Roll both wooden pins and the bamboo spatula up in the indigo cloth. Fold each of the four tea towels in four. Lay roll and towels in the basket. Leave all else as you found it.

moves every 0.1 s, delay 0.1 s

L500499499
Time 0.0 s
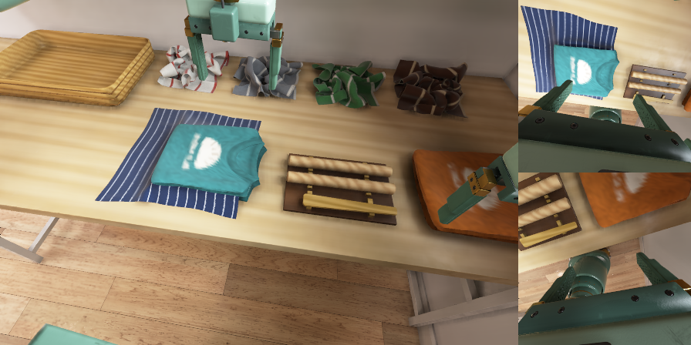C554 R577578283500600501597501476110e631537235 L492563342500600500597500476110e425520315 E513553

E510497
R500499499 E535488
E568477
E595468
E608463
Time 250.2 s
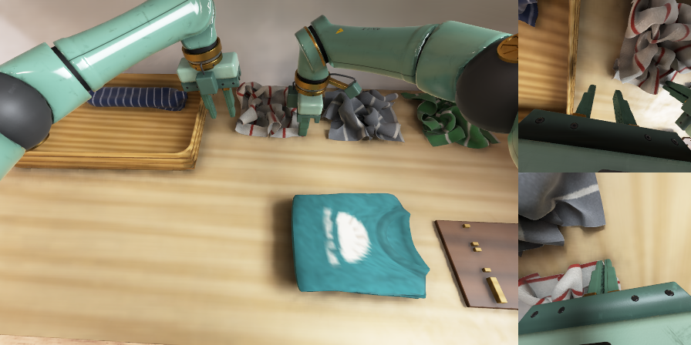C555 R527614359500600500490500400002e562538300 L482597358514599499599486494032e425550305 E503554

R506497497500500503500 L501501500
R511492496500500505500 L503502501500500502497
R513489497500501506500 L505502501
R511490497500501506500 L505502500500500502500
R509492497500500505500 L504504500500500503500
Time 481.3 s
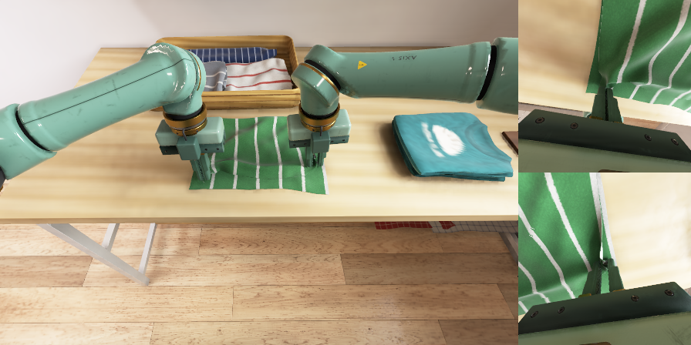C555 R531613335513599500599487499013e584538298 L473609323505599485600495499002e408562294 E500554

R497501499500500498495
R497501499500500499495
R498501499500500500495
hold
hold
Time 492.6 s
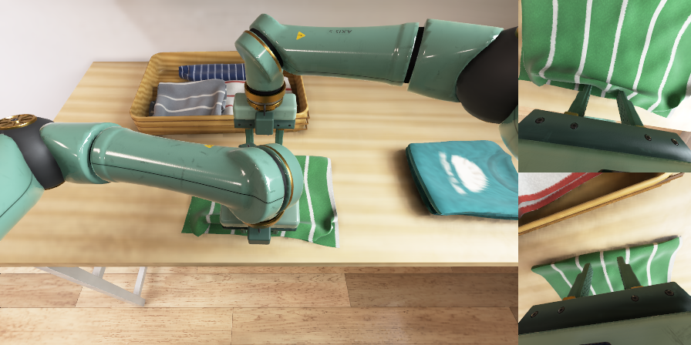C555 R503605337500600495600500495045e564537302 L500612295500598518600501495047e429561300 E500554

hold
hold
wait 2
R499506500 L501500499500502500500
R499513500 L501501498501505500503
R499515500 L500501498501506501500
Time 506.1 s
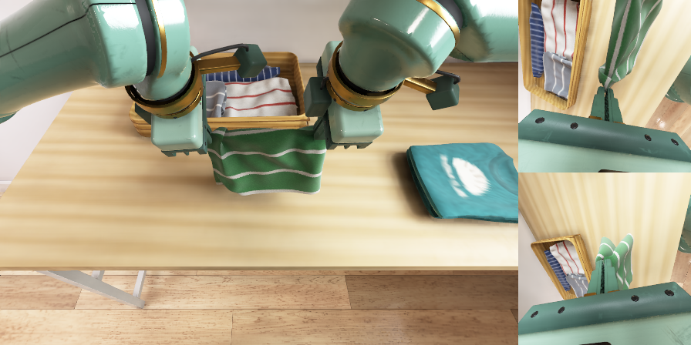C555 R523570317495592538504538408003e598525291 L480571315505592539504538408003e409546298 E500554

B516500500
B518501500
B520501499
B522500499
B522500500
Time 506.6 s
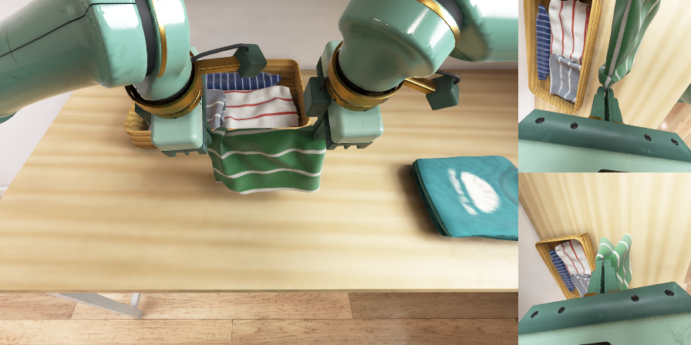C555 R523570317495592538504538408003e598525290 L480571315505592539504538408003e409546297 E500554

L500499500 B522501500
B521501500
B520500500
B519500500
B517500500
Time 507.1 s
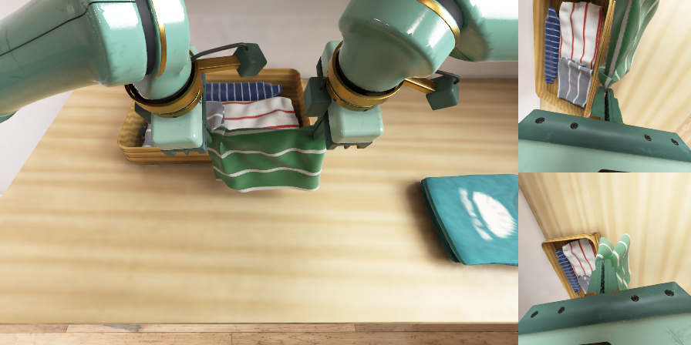C555 R523570317495592538504538408003e598525290 L480571315505592538504538408003e409546297 E500554

B514500500
B511501500
B507501499
B504500499
hold
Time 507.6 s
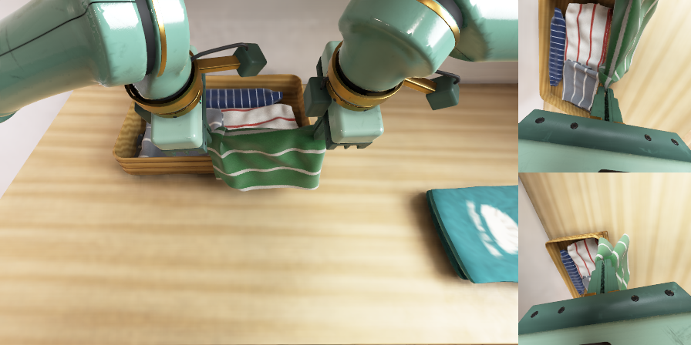C555 R523570317495592538504538408003e598525291 L480571315505592538504538408003e409546298 E500554

hold
hold
hold
hold
R499505509501500500500 L499505509501500500500
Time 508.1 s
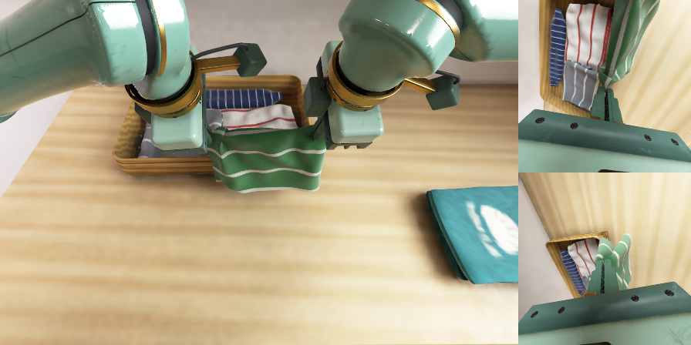C555 R523570317495592538504538408003e598525291 L480571315505592538504538408003e409546298 E500554

R497511519 L497510519
R497512523502500500500 L497511522501500500500
R499510523 L498509522502500500500e500512497
R500506521 L499506521
R500504521 L499505520
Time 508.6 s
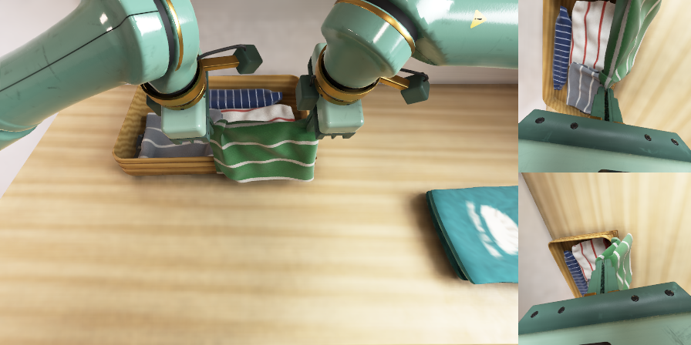C555 R522576328495592540504540408003e596528293 L480576326505591540504540408003e409553297 E500554

R500504520500500500500 L499504520500500500500
R500504520 L500504520
R500503520500500500500 L500503520500500500500
R500503520499500500500 L499504520499500500500
R500506520498500500500 L499506521498500500500
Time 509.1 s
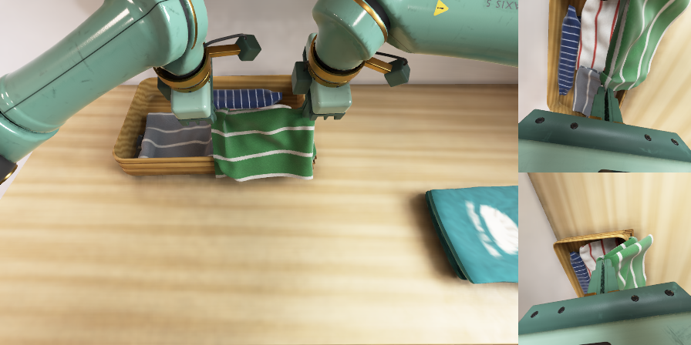C555 R522578339496592539504539408003e594530294 L480578337506592539504539408003e412558297 E500554

R500508521497500500500 L499509521497500500500e512511501
R500510521496500500500 L500510521497500500500e514511501
R500511521496500500500 L500511521496500500500e514509502
R500512520496500500500 L500512520496500500500
R500513519496500500500 L500513519496500500500
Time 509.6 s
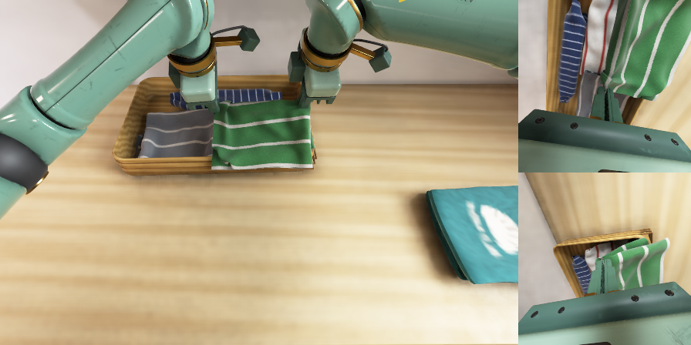C555 R522584351495595532504532405003e589533297 L480584349506595531504531405003e419562297 E500554

R500512518495500500500 L499513517496500500500
R500513516495500500500 L499514516495500500500
R500514515495500500500 L500514515495500500500
R500515515495500500500 L500515514495500500500
R500514514495500500500 L500514513495500500500
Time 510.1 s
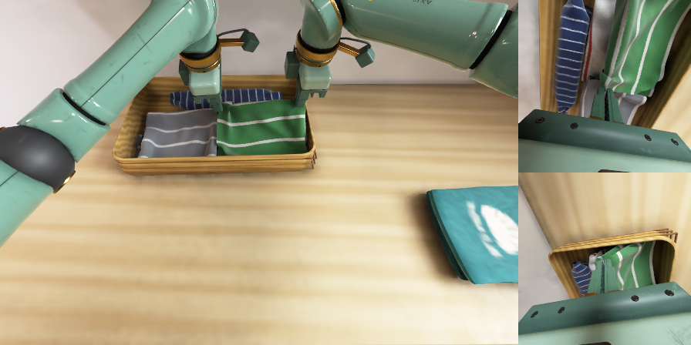C555 R523592360495598522504522402003e580537299 L480592358506597522504522402003e427564298 E500554

R500513512494500500500 L500513512494500500500
R500513511494500500500 L500512511495500500500
R500512510495500500500 L500511511495500500500e520497501
R500511509496500500500 L500511509495500500500
R500511508496500500500 L501510507495500500500
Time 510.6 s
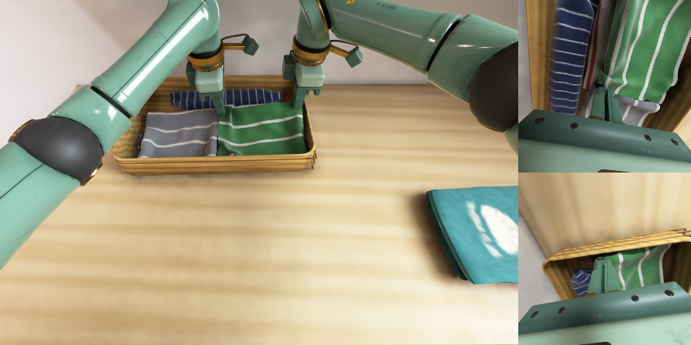C555 R523600367495599510504510401003e568540302 L480600365506599510504510401003e436562300 E500554

R500507505 L500505504
L500500501
R500498499500500500500
hold
hold
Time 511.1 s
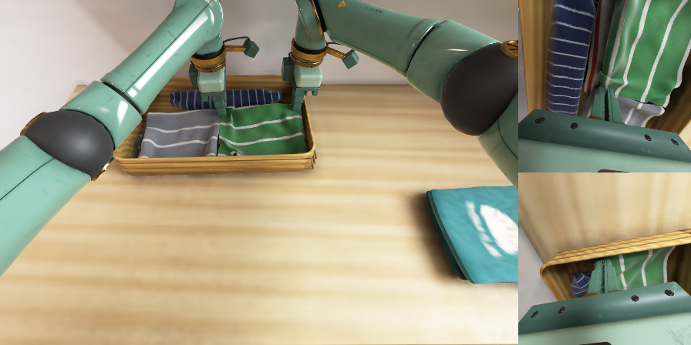C555 R523602369494600507504507400003e562542302 L480602367505600507504507400003e441560301 E500554

hold
hold
L500499500
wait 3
R500500500500500500506 L500498499500500500505
R501500500500500500512 L500499499500500500511
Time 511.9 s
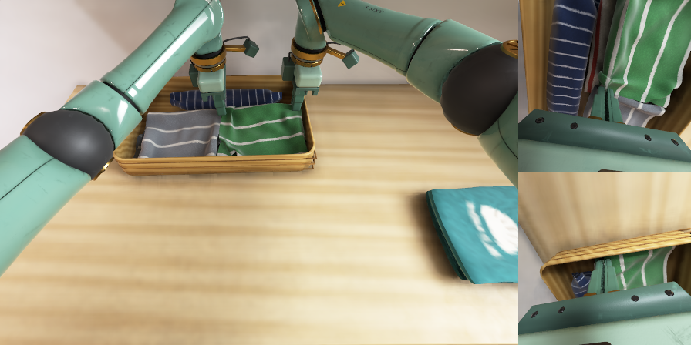C555 R523602369495600507504507400003e562542302 L480602367506600507504507400003e441560301 E500554

L500499500
R500499499500500499507 L500499500500500500508
R500499500
R500498501 L500499500
R500493505 L500494505
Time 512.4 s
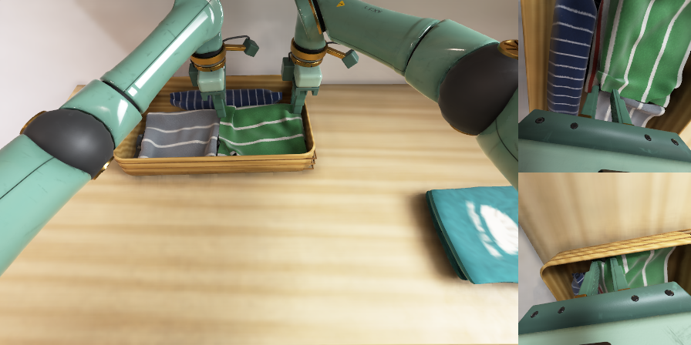C555 R523602369495600507504507400022e561542302 L480602367506600507504507400022e441560301 E500554

R500487508 L501488508
R500480505502500500500 L501480505502500500500
R500476501504499500504 L500476500504499500503
R502478500504494499500 L499478492504494500500
R504484500503489499500 L499485484503488499503
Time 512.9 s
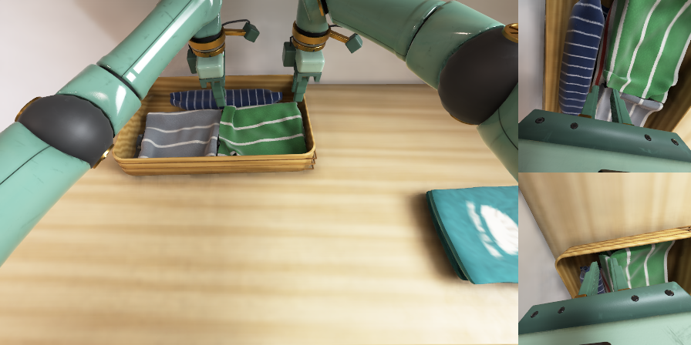C555 R523594372495599510505510401025e560537302 L480594370506599510504510401024e442555302 E500554

R506488501502486499500 L499489475502485498500
R508490501502486498500 L500491469502485498500
R509492500502486498500 L500493471502486498500
R510495500502486498500 L500495477501486498500
R510498497501485498500 L500497486499485499500
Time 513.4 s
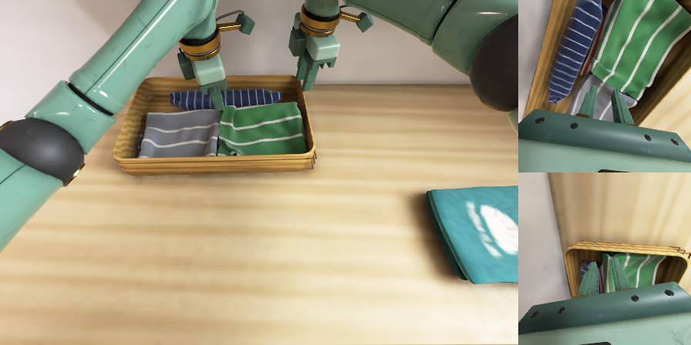C555 R527588372496599513529514405026e565533302 L480588357506598517529515406027e429563299 E500554

R511499495500485497500 L499497494498484499503
R511500491500486497500 L498497497499484498500
R511499487500486497500 L497498497499484498500
R511499485500485497500 L498498498499484498500
R512500484499485497497 L497498498499484498500
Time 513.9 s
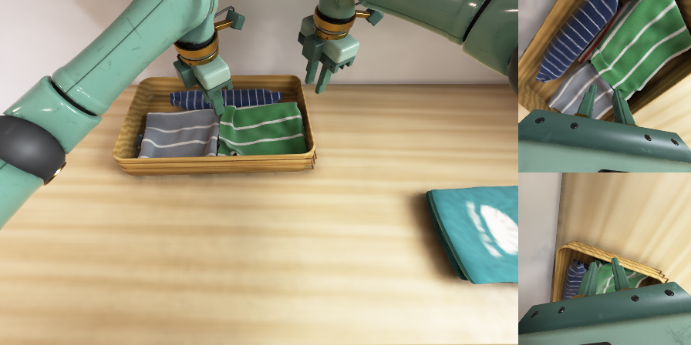C555 R532588369497599513555513418026e574532301 L479587353503598517557512418030e425560300 E500554

R513500483499485497500e522500494 L496498498499484498500
R513499483499486497500 L496498498499484499503
R513499484499486497500 L496498498499484499500
R513500486500485497500 L495499498499484498500
R513500490500485498500 L495499498499484498500
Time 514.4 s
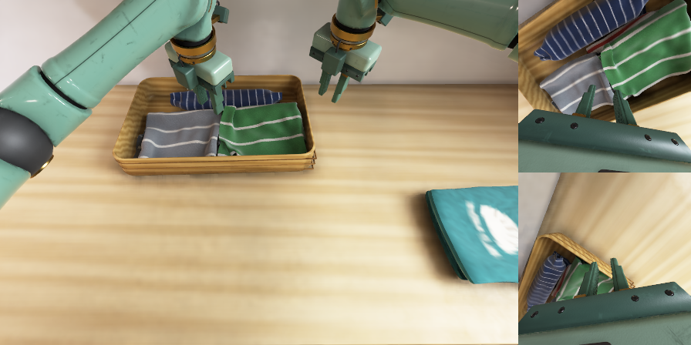C555 R539588360499599512577508437023e586531297 L477586352501599516579509440033e422557300 E500554

R513499494499486498496 L495499497500485498500e496499500
R513500496498488498500 L495499496500485498500
R514501498498491498500 L494500496499486498500
R514501499498491499500 L493500495499486498500
R515502499498491499500 L492501494499486498500
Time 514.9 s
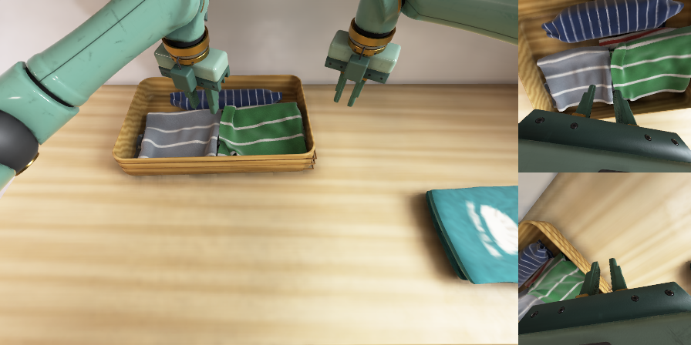C555 R547588357500599511590504457019e592529295 L474586351500599515594505466033e419555300 E500554

R516503499498492499500 L491502494499487498500
R516504499499491499497 L491502493500487498500
R516504500499491499500 L491502492500486498500
R515504500498492499500 L491501493499487498500
R509503500499495500500 L494500496499493499500
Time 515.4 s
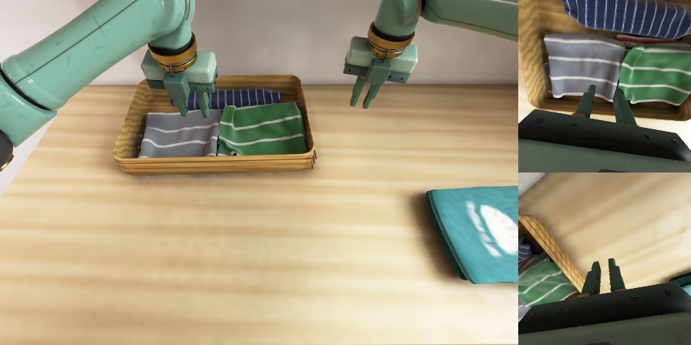C555 R555590357500600508597502474016e596529293 L469587348500599514600501492033e412554298 E500554

L498500498500498500500
hold
hold
hold
hold
B500499500
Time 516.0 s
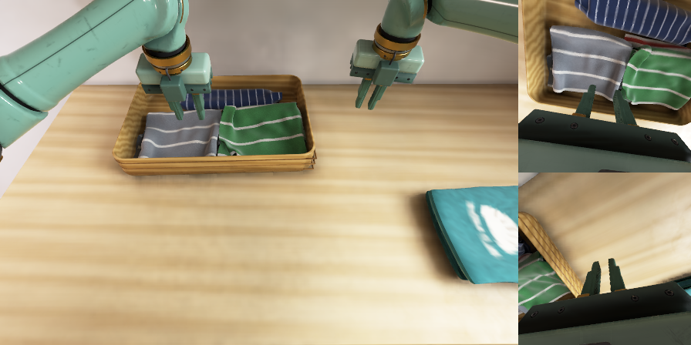C555 R558591357500600507598501478016e597530292 L467588347500599514600500499033e410554297 E500554

B500494500
B500488500
B500483500
B500477500
B500471500
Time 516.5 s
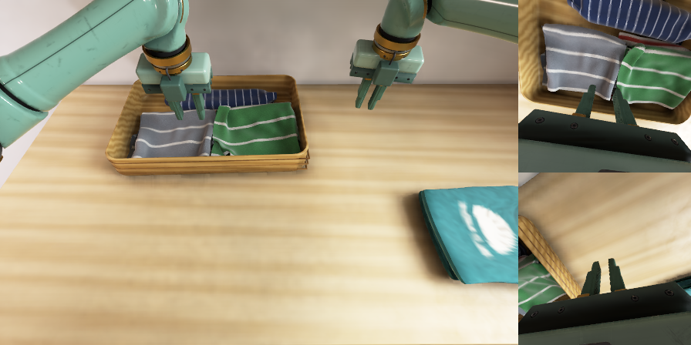C555 R558591357500600507598501478016e597530292 L467588347500599514600500498033e411554297 E500554

B500465500
B500460500
B500455500
B500451500
B500447500
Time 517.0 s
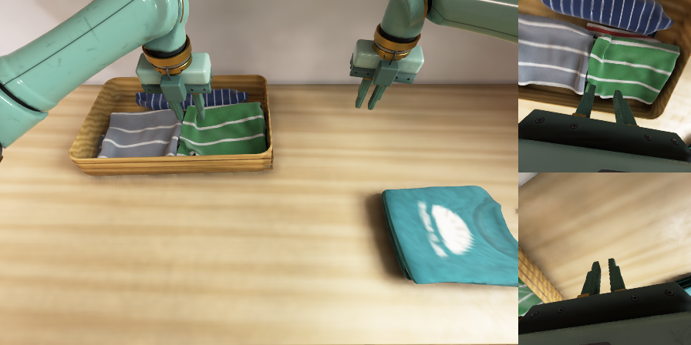C555 R558591357500600507598501478016e598530292 L468588347500599514600500498033e411554297 E500554

B500443500
B500440500
B500437500
B500436500
B500434500
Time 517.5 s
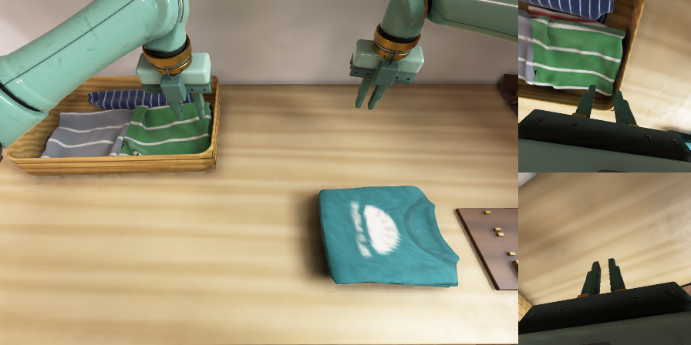C555 R558591357500600507598501478016e597530292 L467588347500599514600500498033e411554297 E500554

B500433500
B500433500
B500433500
B499433500
B499435500
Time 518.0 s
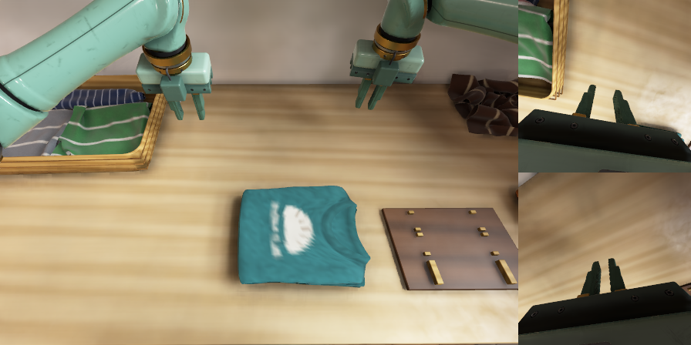C555 R558591357500600507598501478016e597530292 L467588347500599514600500498033e411554297 E500554

B500437500
B500439500
B500442500
B500445500
B500449500
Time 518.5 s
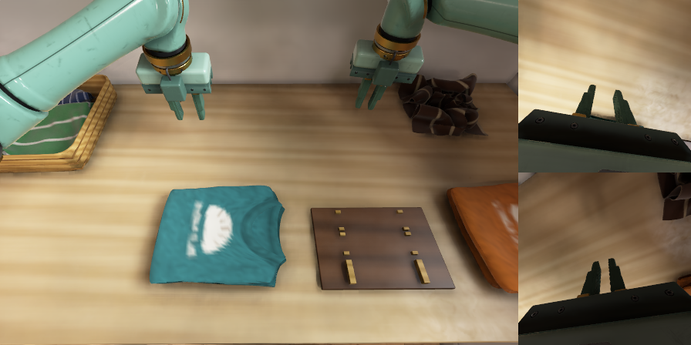C555 R558591357500600507598502478016e597530292 L467588347500599514600500498033e410554297 E500554

B500454500
B500459500
B500463500
B500469500
B500474500
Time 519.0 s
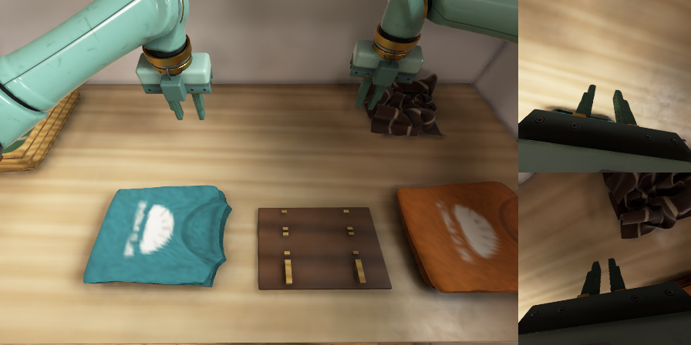C555 R558591357500600507598502478016e597530292 L467588347500599514600500498033e410554297 E500554

B500480500
B500486500
B500492500
hold
hold
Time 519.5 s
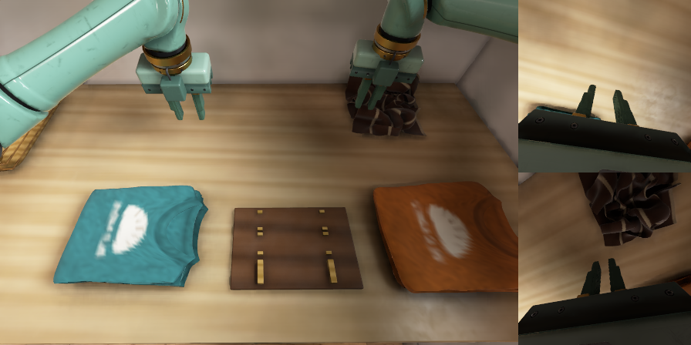C555 R558591357500600507598502478016e597530292 L467588347500599514600500498033e410554297 E500554

R505509501499500500500
R511519504498500500500
R513523505498500500500
R510520504498500500500
R508519503498500500500
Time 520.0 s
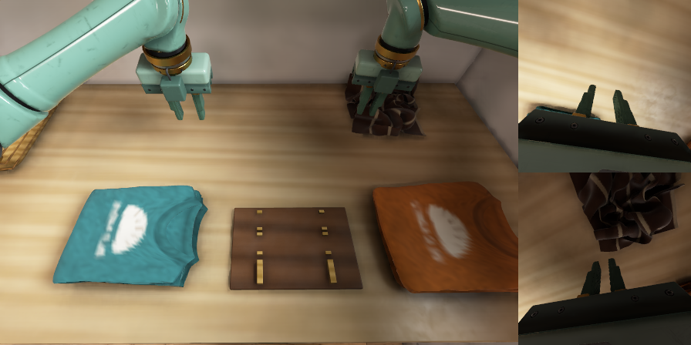C555 R561598358500600505598501478016e596533293 L467588347500599514600500498033e410554297 E500554

R506519503498500500500
R504518502
R503517502499500500500
R503516502
R502515501499500500500
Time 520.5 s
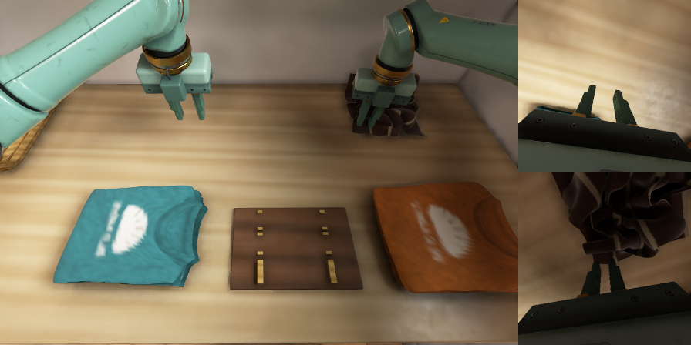C555 R565609360500600501598501478016e594539294 L467588347500599514600500498033e410554297 E500554

R501508501
R500502500
hold
hold
hold
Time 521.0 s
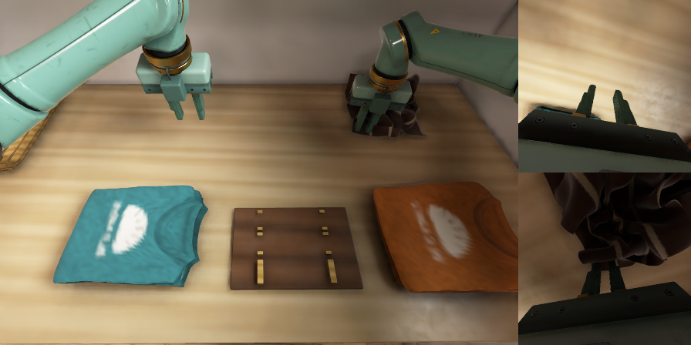C555 R565613361500600500598500478016e592542295 L467588347500599514600500498033e410554297 E500554

R500500499
hold
R500500500500500499500
R500500500
hold
R499500499
R496500499
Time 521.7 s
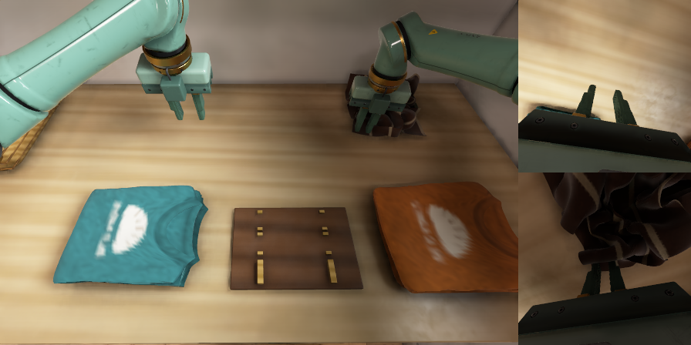C555 R565613361501600500598499478016e592542295 L467588347500599514600500498033e411554297 E500554

R492500498
R486500497
R481500496501498500500
R476500496
R473500495500498500500
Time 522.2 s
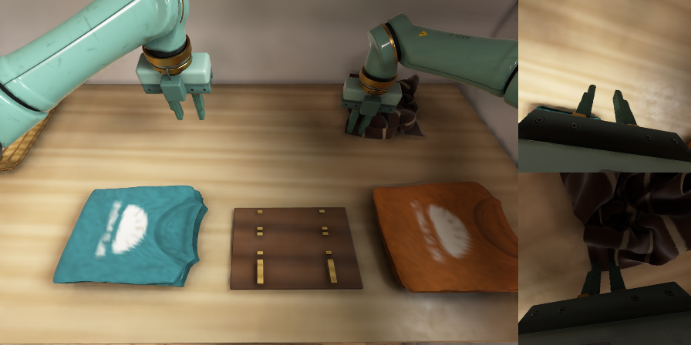C555 R559614360501600500598500479016e590542296 L467588347500599514600500498033e410554297 E500554

R470501495499497500500
R469501496
R468501496500498500500
R468501496500497500500
R471501496
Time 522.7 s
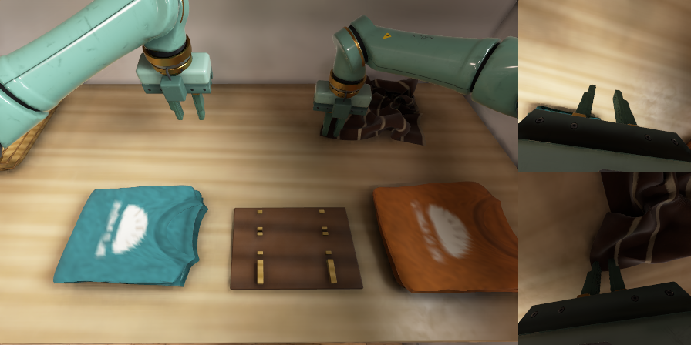C555 R543614358501600500599499483015e582542299 L467588347500599514600500498033e411554297 E500554

R476501497500498501500
R486501498
hold
hold
hold
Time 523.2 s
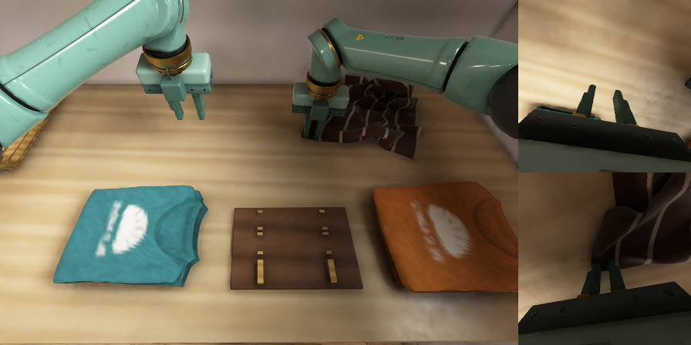C555 R533614357500600500599500486015e575542301 L467588347500599514600500498033e410554297 E500554

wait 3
R497501500
R493501500
R486500500500499500500
R479501500
R474501501
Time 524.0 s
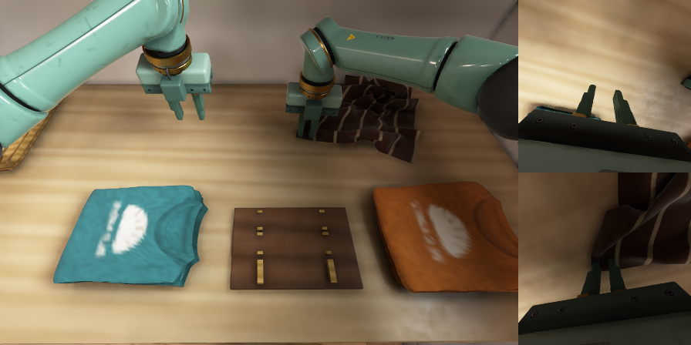C555 R528614357500600500599500487015e572543301 L467588347500599514600500498033e410554297 E500554

R471500501
R469500501
R468501501500500500500
R469501501
R470500501
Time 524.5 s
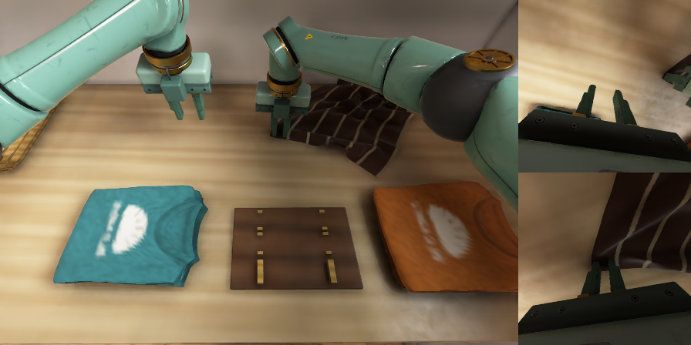C555 R511614358500600500599500487015e557544302 L467588347500599514600500498033e411554297 E500554

R472500501
R475501501
R480500500
R485500500
R491500501
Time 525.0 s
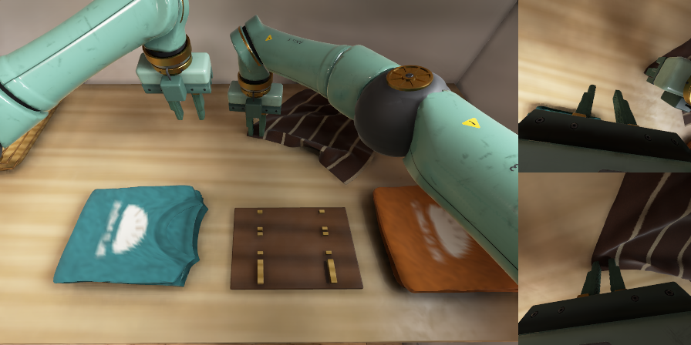C555 R498614359500600499599500487016e538546299 L467588347500599514600500498033e411554297 E500554

hold
hold
hold
hold
R501491499501501500504
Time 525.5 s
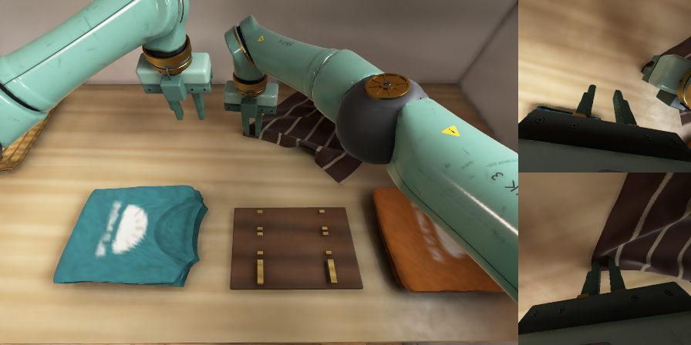C555 R497614359500600500599500487016e532547297 L467588347500599514600500498033e411554297 E500554

R502482498501501500508 L501500500
R503479498500501500500 L502500500
R504481497500502500503 L501501500
R508484495500505500500 L501502500500501500500
R514487493500508500500 L503502501
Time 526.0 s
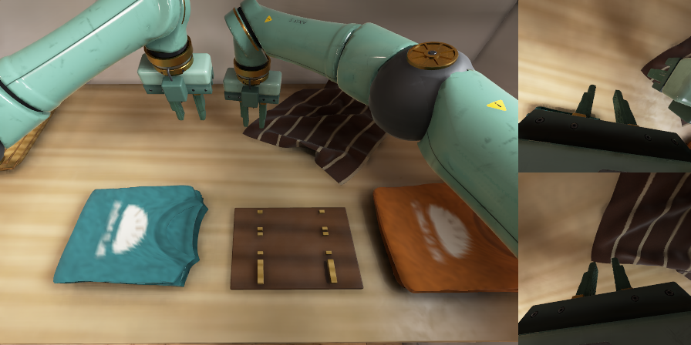C555 R498605358500600501599500484027e540541300 L468588347500599514600500498033e411554297 E500554

R521488488500509500500 L505503502499502500500
R527489484499509501505 L506503503499503500500
R532490481499509501500 L508504503
R534491480499509500500 L508505503500502501500
R533494480499509500500 L509505503500503501500
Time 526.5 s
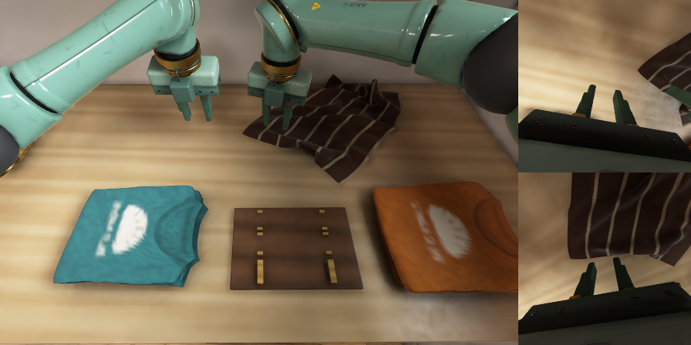C555 R512599350500600501594501467032e563534302 L471590349500599513600500495033e414555298 E500554

R531496481499509500500 L510505504499502500500
R530499480499509500500 L513506505499503500500
R530501478499509500503 L516507506499505500500
R530502477499509500500 L521508506499505500500
R530502476499509499500e534504486 L525508507500505500500
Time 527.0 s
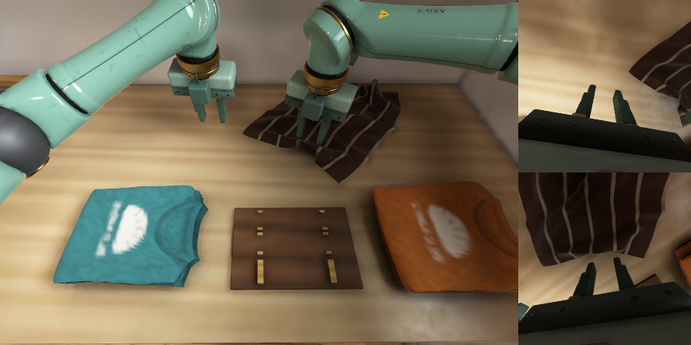C555 R528598339499600501587501451035e586532298 L479594352500599510599501487033e422557300 E500554

R528504477499509499500 L526510507500505499500
R525506479499509500500 L526511507499505499500
R519506485500509500500 L523513506499505500500
R513508490500509500500 L520516506500505500500
R507517494499507500500 L515521505499505500500
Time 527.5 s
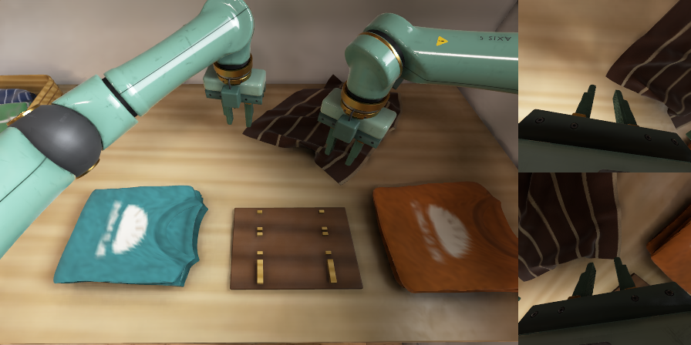C555 R541601329500600501577501437035e601534290 L492601355501600508598500478033e437558301 E500554

R503524497499505500500 L511523504499504500500
R501516500 L506515502500503500500
R500505500 L501505500500501500500
hold
hold
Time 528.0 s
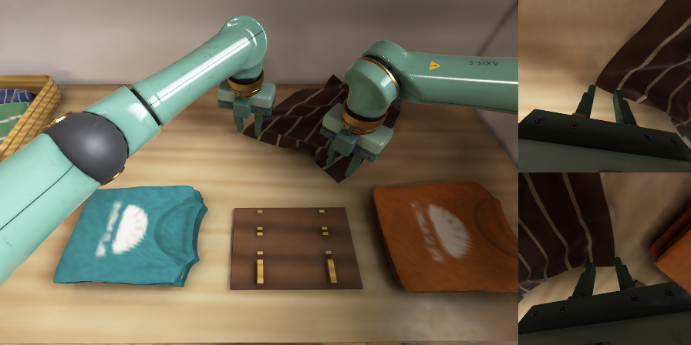C555 R543609328500600500573500432035e603539289 L496609357502600506596500473033e445561300 E500554

R499503498500504500500 L501503500500506500500
R497507496500509499500 L503506500499512500500
R496509495500510499500 L503507500498514501500
R497508496500509500500 L503506500498513501500
R498505497500506500500 L502503500499507500500
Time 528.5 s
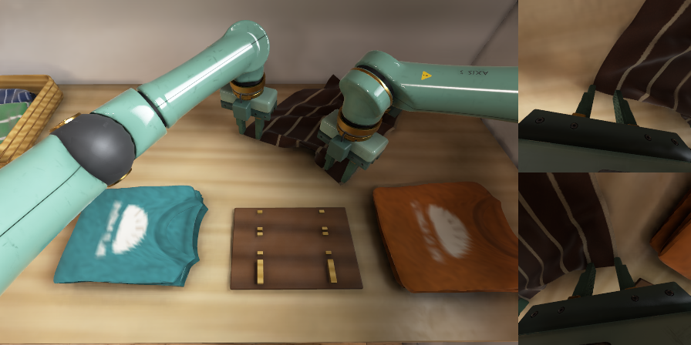C555 R542612327501600500565500424035e602541289 L497611357502600504590500457033e448561300 E500554

L501500500500502500500
hold
hold
hold
R500500500 L499501499
R500502500 L500503499
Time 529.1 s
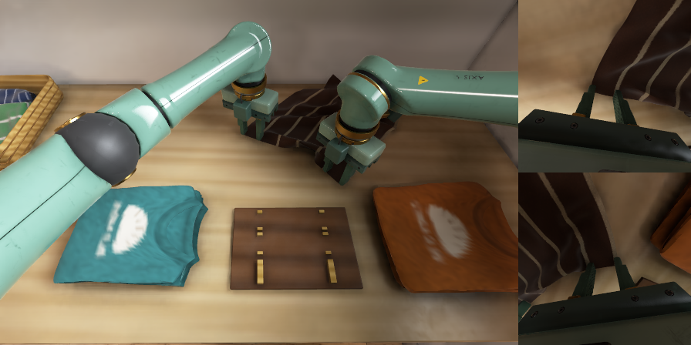C555 R541613326501600500562500421035e602542289 L498612357502600503588500453033e450560300 E500554

R500503499 L500503500
R500503499 L500504500
R500503500500500500497
R500503500500500500490 L500503500500500500493
hold
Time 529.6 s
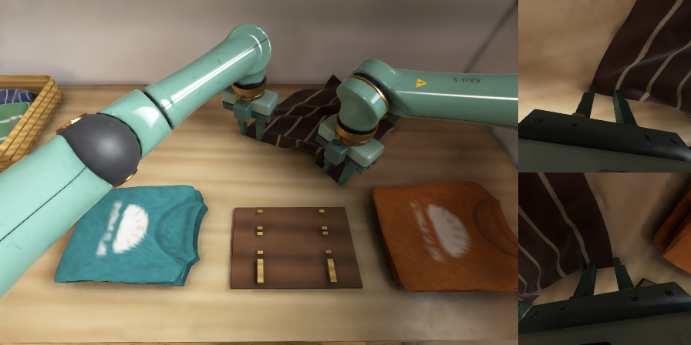C555 R541614327500600501562500421025e602543290 L498613358502600504588500453033e450561300 E500554

R501504499
hold
R501503499499500500494 L500503499500500500493
hold
R500503500499500500490 L500504500500500500492
R500503500499500500490
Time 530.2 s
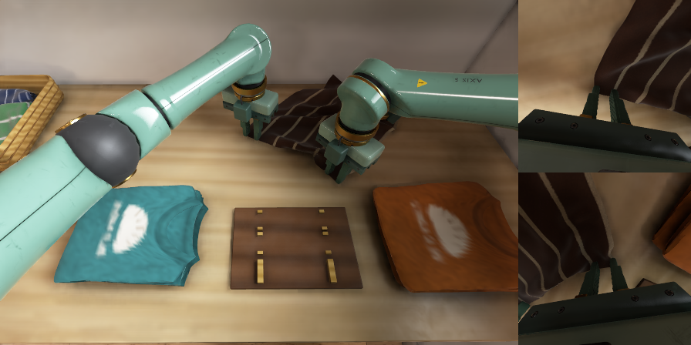C555 R541614327500600501562501421020e602543290 L498613358502600504588500453020e450561300 E500554

R500503500500500500495 L501503499500499500494
R500503500500500499495 L501503499500499500494
L500503499499500500495
R500502500
L500504500500500500500
